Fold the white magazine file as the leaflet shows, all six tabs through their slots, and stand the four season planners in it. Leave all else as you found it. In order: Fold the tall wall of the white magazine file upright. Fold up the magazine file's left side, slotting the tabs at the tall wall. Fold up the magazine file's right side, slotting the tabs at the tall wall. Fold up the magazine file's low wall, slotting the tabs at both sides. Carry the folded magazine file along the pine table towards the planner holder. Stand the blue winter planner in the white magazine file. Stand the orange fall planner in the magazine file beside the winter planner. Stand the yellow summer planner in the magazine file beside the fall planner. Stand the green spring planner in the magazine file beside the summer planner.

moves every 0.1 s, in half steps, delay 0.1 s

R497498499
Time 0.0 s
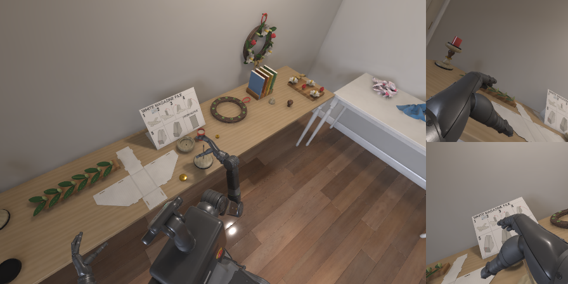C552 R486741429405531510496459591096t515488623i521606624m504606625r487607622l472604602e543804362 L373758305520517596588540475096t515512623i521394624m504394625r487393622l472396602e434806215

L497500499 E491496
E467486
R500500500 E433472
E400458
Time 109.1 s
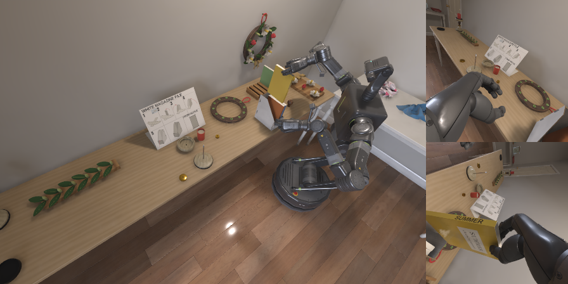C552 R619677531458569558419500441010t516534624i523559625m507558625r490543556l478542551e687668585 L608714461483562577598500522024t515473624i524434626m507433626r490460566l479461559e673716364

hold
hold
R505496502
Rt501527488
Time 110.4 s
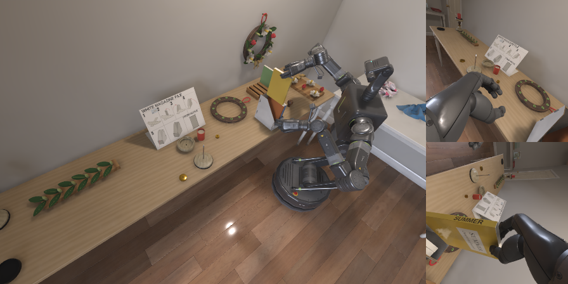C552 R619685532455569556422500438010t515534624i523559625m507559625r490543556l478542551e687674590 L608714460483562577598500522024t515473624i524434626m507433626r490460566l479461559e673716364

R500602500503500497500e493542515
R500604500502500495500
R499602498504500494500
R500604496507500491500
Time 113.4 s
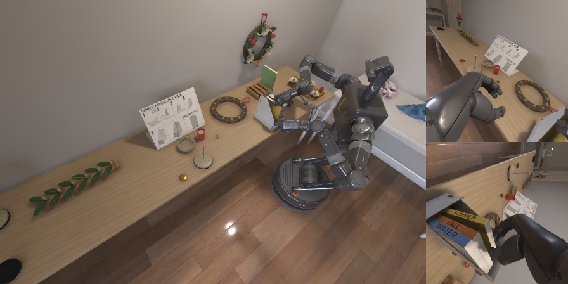C552 R622737533467569565424521438019t516529624i524564626m507563625r490542557l478541551e682695592 L608714461483562577598500522024t515473624i524434626m507433626r490460566l479461559e674716364

R516474513l501499503
R515446524498500501500r500500503l501498505
R516422543496500500500r500500502
R517428575491502499500r500500502l500499504e562472558
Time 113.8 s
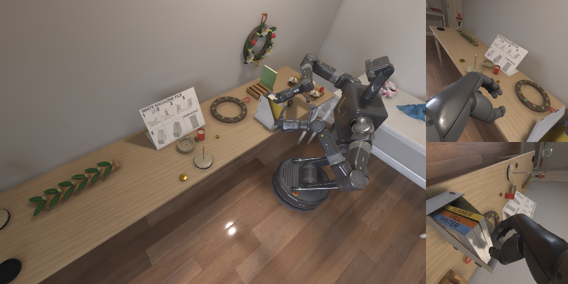C552 R625730537466569564424520438019t515530624i524564626m506564625r490540562l479539557e686691596 L608714460483562577598500522024t515473624i524434626m507433626r490460566l479461559e674715364

R516458601489502498500r500500502l500500502
R514478617487504499500r500500502
R512488619487504499500r500500502
R512488617487502499500
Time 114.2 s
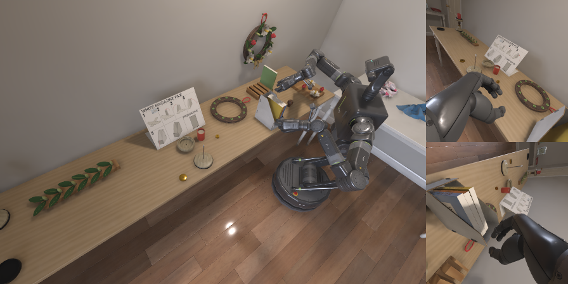C552 R628722557468574559423516438019t515530624i524564626m506564625r490540565l478539559e704693611 L608714461483562577598500522024t515473624i524434626m507433626r490460566l479461559e674715364

R513490615489502498500
R513488615489504498500
R511490615487504499500
R512490617487504499500
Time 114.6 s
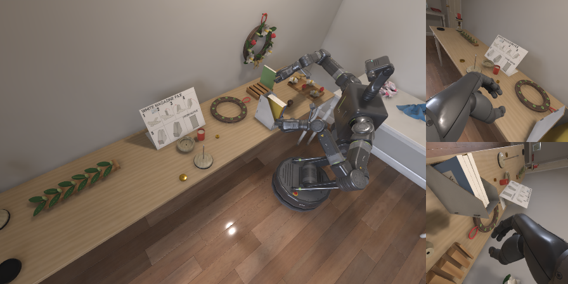C552 R630720577470579553422512438019t515530624i524564626m506564625r490540566l478539560e718696618 L608714461483562577598500522024t515473624i524434626m507433626r490460566l479461559e674715364

R512490619487502499500
R512490619487502499500e556506513
R512490617487504499500e548502510
R511488615487504499500
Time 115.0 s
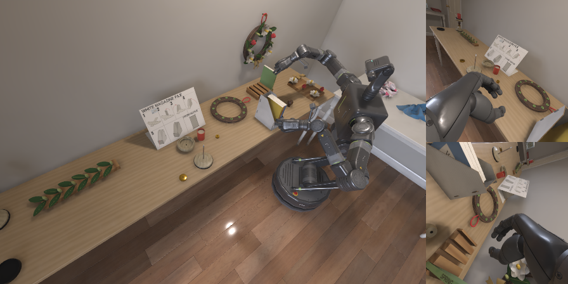C552 R633719604472585545421506439019t515530624i524564626m506564625r490540566l478539560e734699622 L608714461483562577598500522024t515473624i524434626m507433626r490460566l479461559e674716364

R511490615487502499500
R510498614489502498500
R510512612489504498500
R503536588491502499500
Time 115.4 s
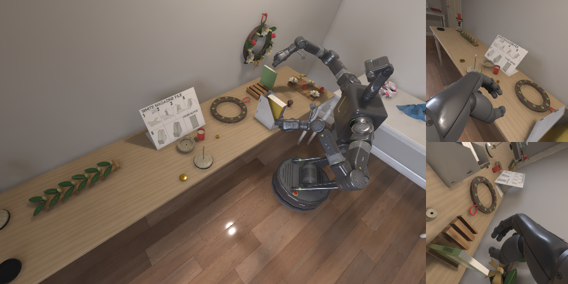C552 R635718628474589537420502440019t515530624i524564626m506564625r490540566l478539560e737701623 L608714461483562577598500522024t515473624i524434626m507433626r490460566l479461559e674716364

R498556563496502500500
R496556536
R497544514500500500500
R499522503500500500500
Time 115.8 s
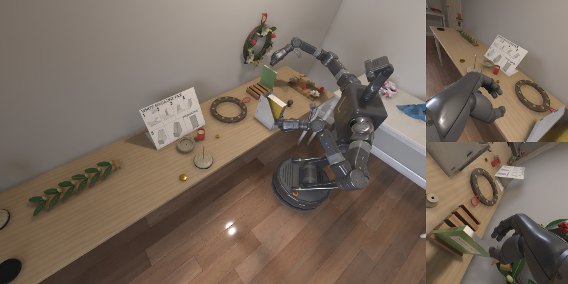C552 R635728640475591534419500441019t515530624i524564626m506564625r490540566l478539560e737704623 L608714461483562577598500522024t515473624i524434626m507433626r490460566l479461559e674716364

R500508500
hold
hold
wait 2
R498498494
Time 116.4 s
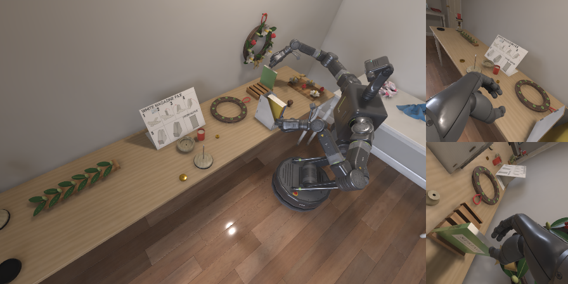C552 R635731640475591534419500441019t515530624i524564626m506564625r490540566l478539560e737704623 L608714461483562577598500522024t515473624i524434626m507433626r490460566l479461559e673716364

hold
hold
hold
R500510500t500496500i500504500m500503500
R498524501
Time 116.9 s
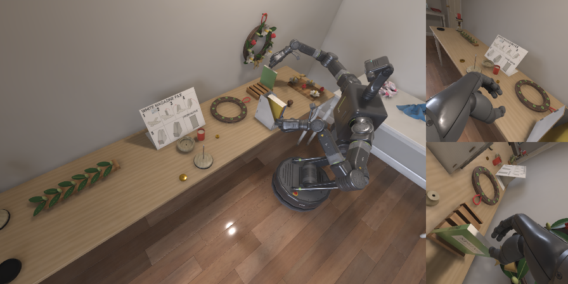C552 R634731639475591534419500441019t515530624i524564626m506564625r490540566l478539560e737704623 L608714461483562577598500522024t515473624i524434626m507433626r490460566l479461559e673716364

R496530501
R496528501
R498526501
R500522500
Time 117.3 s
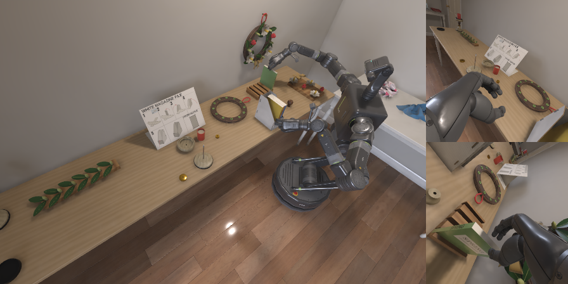C552 R633737640475591534419500441026t515526624i524567626m506567625r490540566l478539560e737706623 L608714461483562577598500522024t515473624i524434626m507433626r490460566l479461559e673716364

R500512500
hold
hold
hold
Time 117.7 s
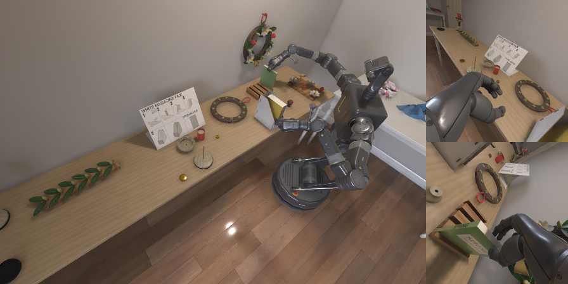C552 R633740640475591534419500441026t515526624i524567626m506567625r490540566l478539560e737706623 L608714461483562577598500522024t515473624i524434626m507433626r490460566l479461559e673716364

R502500499t500506500i500493500m500494500
R502502499t500511500i500489500m500489500
Rt501511497i499494498m500495498r500500499l500500499
Rt500501500i500497500m500499500r500500501l501500500
Rt501511497i499493498m499494498r499500500
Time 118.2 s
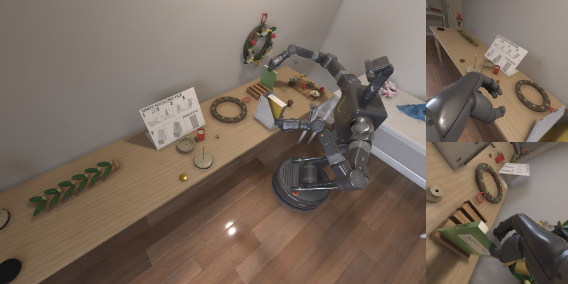C552 R633740640475591534419500441013t515533624i523561625m507562625r490540565l479539559e737707623 L608714461483562577598500522024t515473624i524434626m507433626r490460566l479461559e673716364

Rt503526490i498484495m499485494r500501498l500500498
Rt505540479i496478490m499479489r500500497l500500497
R501494497t505540478i496478490r500500497
R501472497t505539480m500481490r500500497l501501497e500486500
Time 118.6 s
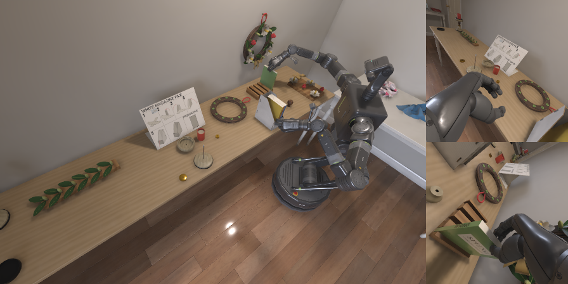C552 R633740640475591534419500441009t514534624i521559625m503559625r490540563l479539557e737707623 L608714461483562577598500522024t515473624i524434626m507433626r490460566l479461559e673716364

R502444495t507538480r500500497
R504412494t508537481i501479491l501501498
R507396491t507535483i501480492m504483491r500500497l500500498
R508384486t506533484i500481492l500500498
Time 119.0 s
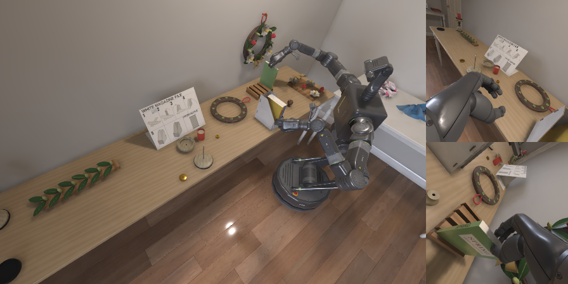C552 R634726639475591534419500441009t515534624i524559626m503558625r490540560l479540554e736702622 L608714461483562577598500522024t515473624i524434626m507433626r490460566l479461559e673716364

R508384480t503531486i497483493m502485493r500501497l500500498
R508386469t501528488i497485494m498487494l500501498
R507394455t500526489i496487495m497488494e478460491
R509404437t500523491i497488496m499489495r499501499e486462492
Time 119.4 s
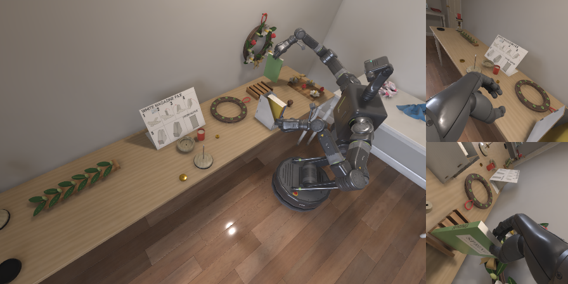C552 R635704634475591534419500441010t515534624i524558626m507559625r490541557l479541552e731696621 L608714461483562577598500522024t515473624i524434626m507433626r490460566l479461559e673716364

R510414424t501522492i497488496l500501499e488464492
R511428410500498500500t501521492
R510440402i498489496m499489495r500501499
R509446398t501520493m499490495
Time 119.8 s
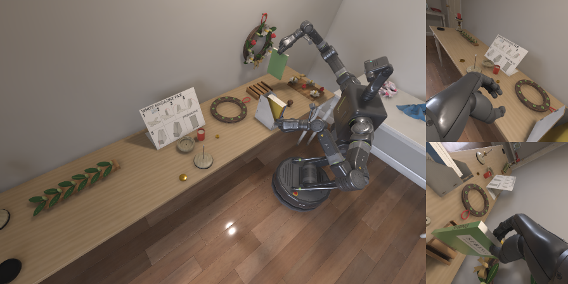C552 R637689617475591534420500440010t515533624i524559626m507559625r490542556l478542551e729690620 L608714461483562577598500522024t515473624i524434626m507433626r490460566l479461559e673716364

R509448398t501521492r500501499
R508448397t501522491m499489494
R510450396
R510450396t501523491i497488495e471458479
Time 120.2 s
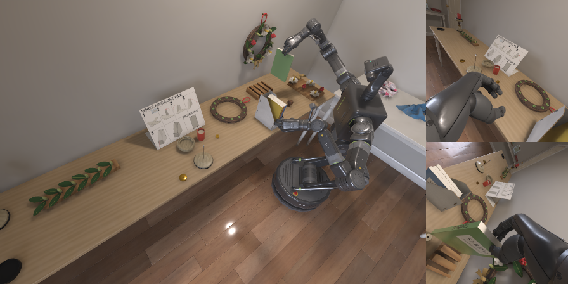C552 R638681599475591534420500440010t515533624i524558626m507559625r490543556l478542551e725686618 L608714461483562577598500522024t515473624i524434626m507433626r490460566l479461559e673716364

R508452397t502525490i497487495m499488494e469454475
R501454395t502527489m499487494e463452469
R495464395t502528488i497486494m499486493
R485472392500498500500
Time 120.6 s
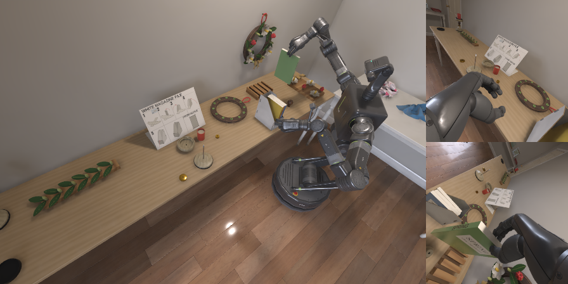C552 R638671575475591534420500440010t515533624i524558626m507559625r490543556l478542551e716675611 L608714461483562577598500522024t515473624i524434626m507433626r490460566l479461559e673716364

R477482391
R466494393t502527489
R458504398e444472448
R451512403e446476446
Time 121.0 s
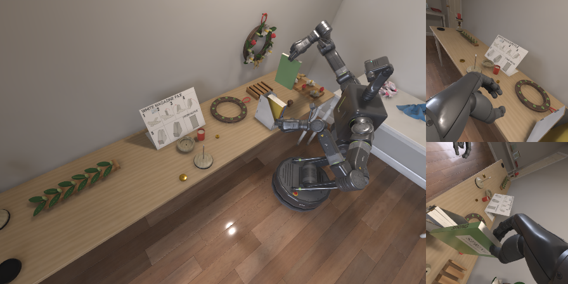C552 R633670556475591534420500440010t515533624i524558625m508559625r490543556l478542551e707670604 L608714461483562577598500522024t515473624i524434626m507433626r490460566l479461559e673716364

R448516406e444480442
R450518416t502526489i498487495m497487493e447490445
R458516428e455492448
R469512445e468494459
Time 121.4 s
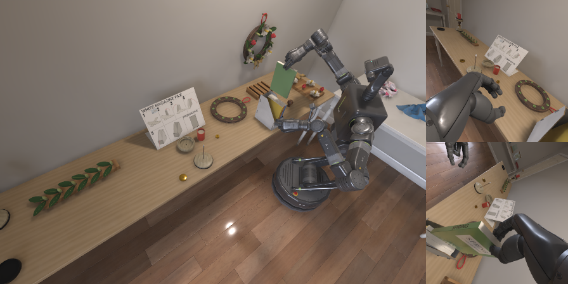C552 R621674535475591534420500440010t515533624i524558625m506559625r490543556l478542551e693665590 L608714460483562577598500522024t515473624i524434626m507433626r490460566l479461559e673716364

R480506465
R492500484t503528489
hold
hold
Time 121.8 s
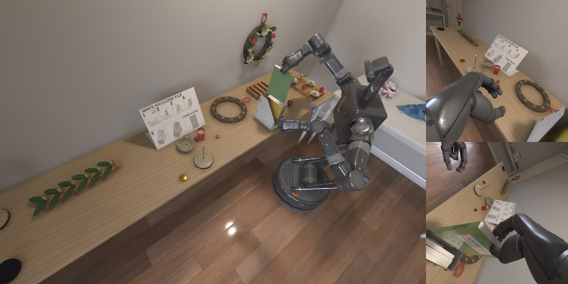C552 R617675530475591534420500440010t515533624i525558626m505559625r490543556l478542551e690665586 L608714460483562577598500522024t515473624i524434626m507433626r490460566l479461559e673716364

hold
hold
Rt502527489
hold
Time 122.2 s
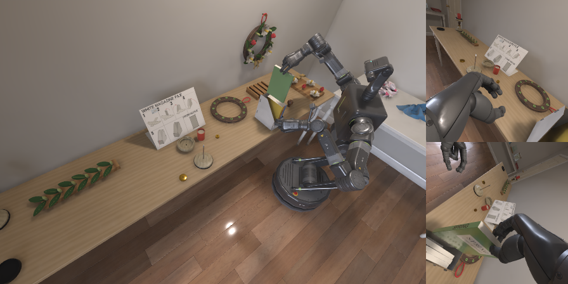C552 R617675530474591534420500440010t515533624i525558626m505559625r490543556l478542551e690665586 L608714460483562577598500522024t515473624i524434626m507433626r490460566l479461559e673716364

R506496504
Rt502526490m500488494
hold
hold
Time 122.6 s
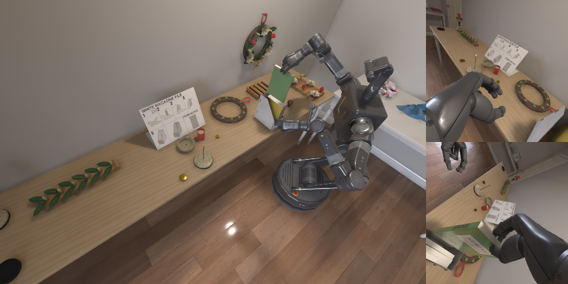C552 R618675531474591534420500440010t515533624i525558626m505559625r490543556l478542551e690665586 L608714461483562577598500522024t515473624i524434626m507433626r490460566l479461559e673716364

R501520504498504501500
R500546506498506501500
R498574507500506500500
R500588504
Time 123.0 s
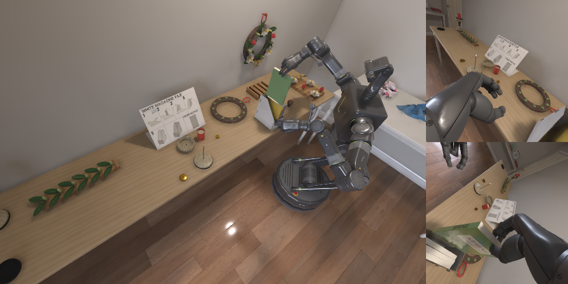C552 R617684531475591534418499442010t515533624i525558625m505559625r490543556l478542551e690669589 L608714460483562577598500522024t515473624i524434626m507433626r490460566l479461559e673716364

R501600502e497542527
R500600500e499542526
R500600500e498544524
R500602500e494548519
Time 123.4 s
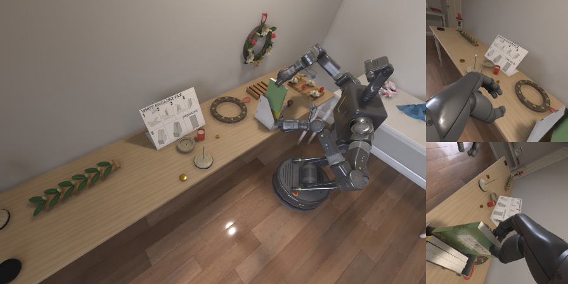C552 R617705531475591534418499442010t515533624i525558625m505559625r490543556l478542551e689678594 L608714461483562577598500522024t515473624i524434626m507433626r490460566l479461559e673716364

R501602497e493548515
R500602496e492548512
R500594494e490544508
R500586496
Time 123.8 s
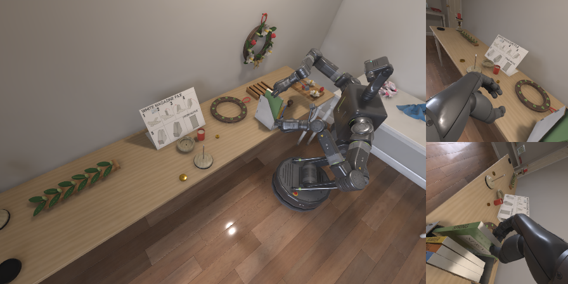C552 R616727530476591534418500443010t515533624i525558625m505559625r490543556l478542551e687688596 L608714460483562577598500522024t515473624i524434626m507433626r490460566l479461559e673716364

R503564497
R504546499
R502530499
R503520501
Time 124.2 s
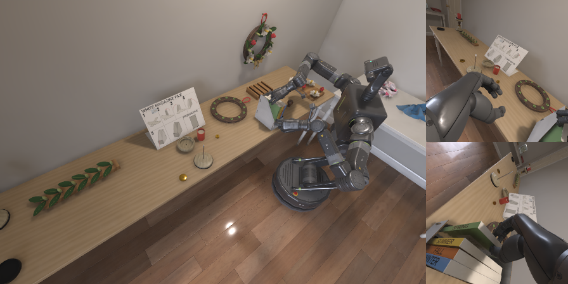C552 R616737530476591534418500443010t515533624i525558625m505559625r490543556l478542551e686693596 L608714461483562577598500522024t515473624i524434626m507433626r490460566l479461559e673716364

R503514501
R503512501
R503506501
hold
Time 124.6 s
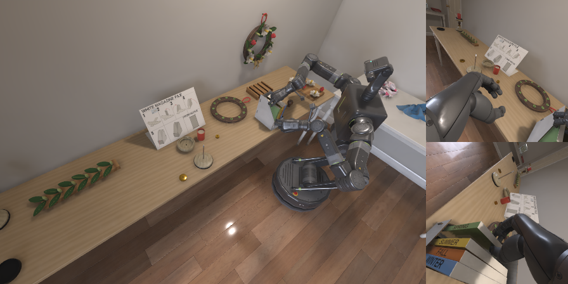C552 R616741529475591534418499442010t515533624i525558625m505558624r490543556l478542551e686695596 L608714460483562577598500522024t515473624i524434626m507433626r490460566l479461559e673716364

hold
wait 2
Rt501514496i498493498m500494498
R501496502t501500500i500499500m500499500
Rt500499500i500501500m500501500
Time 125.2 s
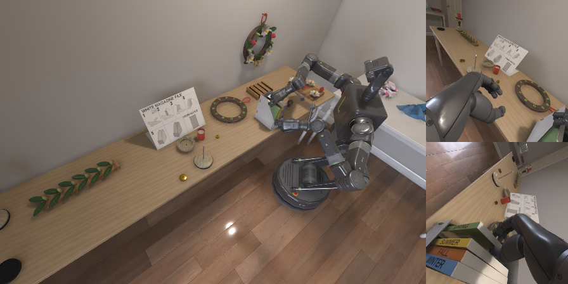C552 R616741530475591534418499442011t515532625i524558626m505558625r490543556l478542551e686695597 L608714460483562577598500522024t515473624i524434626m507433626r490460566l479461559e673716364

R501494502t500499500i500502500m500502500
R501490502t500499500i500503500m500503500
R501488502t500499499m500503500
R502486499
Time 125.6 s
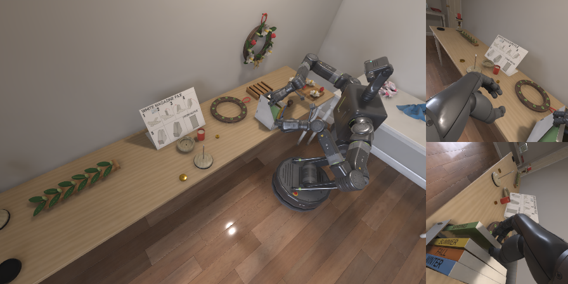C552 R616739530475591534418499443016t515530625i525561626m505561625r490543556l478542551e686695596 L608714461483562577598500522024t515473624i524434626m507433626r490460566l479461559e673716364

R503482501
R503474501i500501500r500500501l500500501
R506464504m500499500
R513442512i500502499r500499502e513468506
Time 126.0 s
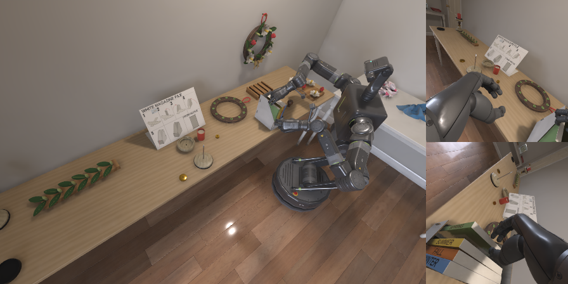C552 R616735530475591534418500442018t515529624i525562626m505562624r490543557l478542551e686692596 L608714460483562577598500522024t515473624i524434626m507433626r490460566l479461559e673716364

R522424524t500501500m500500501l501498503e529460519
R535422542i499501500m501501501r500498507l501498505e544462533
R546436555t500502500r500499506l500499503
R553452568500500500500r500500504l500500502
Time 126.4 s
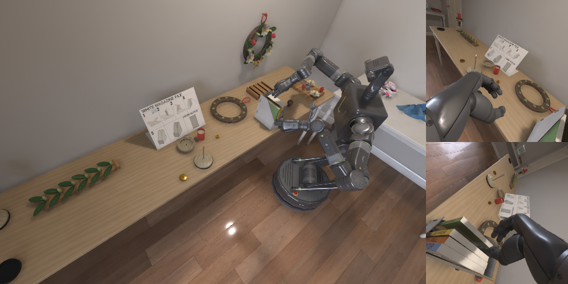C552 R622721537475591534418499442018t515530624i524563626m506562625r490540562l478540556e694685602 L608714460483562577598500522024t515473624i524434626m507433626r490460566l479461559e674716364

R555458573i500499500m500501500r500500502l500500502
R557464577r500500502
R556464575
R553466574r500500502l500500502
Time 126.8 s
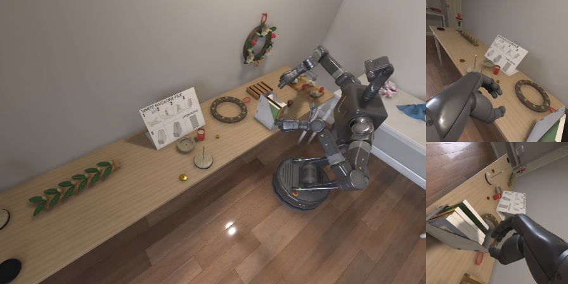C552 R632714550475591534418499442017t515531624i524563626m506563625r490541564l478540557e705686610 L608714461483562577598500522024t515473624i524434626m507433626r490460566l479461559e674716364

R550468567
R542472555
R530480540l501499501
R515490522e527498509
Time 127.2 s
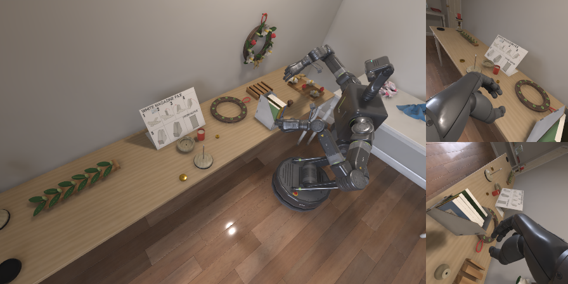C552 R641708562475591534418499442017t515531624i524563626m506563625r490541566l478540559e719688617 L609714461483562577598500522024t515473624i524434626m507433626r490460566l479461559e674716364

hold
R500498500
hold
hold
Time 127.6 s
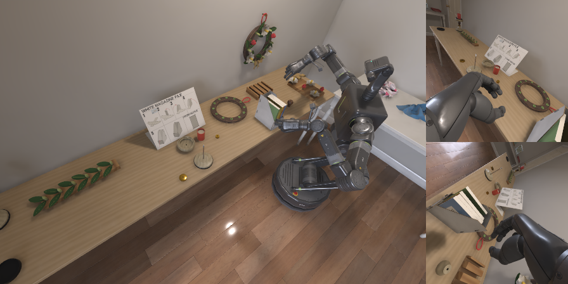C552 R642707564475591534418499442017t515531624i524563626m506563625r490541566l479539560e722687618 L608714461483562577598500522024t515473624i524434626m507433626r490460566l479461559e674716364

hold
hold
R498500501
hold
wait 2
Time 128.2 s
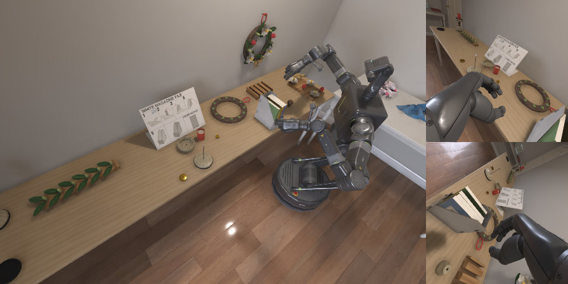C552 R642708564475591534418499442017t515531624i524563626m506563625r490541566l479539560e722687618 L608714461483562577598500522024t515473624i524434626m507433626r490460566l479461559e674716364

hold
hold
hold
hold
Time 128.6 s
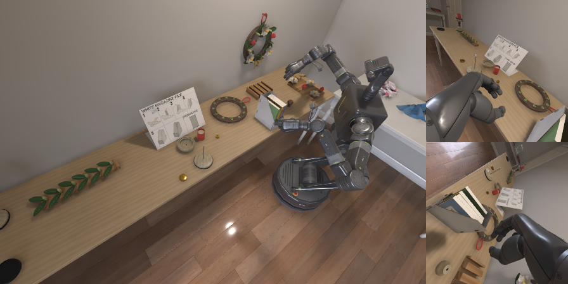C552 R642708564475591534418499442017t515531624i524563626m506563625r490541566l479539560e722687618 L608714461483562577598500522024t515473624i524434626m507433626r490460566l479461559e674716364

hold
hold
